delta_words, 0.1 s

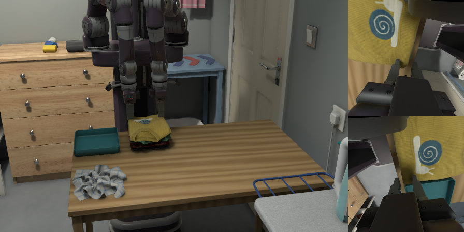R -205 694 1696, 0 100 1, 19 1 -98, 33. L -68 694 1722, 0 100 1, -19 0 98, 33. Base. Camera 792, 0 38 92, 100 1 0

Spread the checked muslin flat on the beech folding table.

R left 2 away 13 tipaway 0 L left 2 away 12 tipaway 0 B500500500
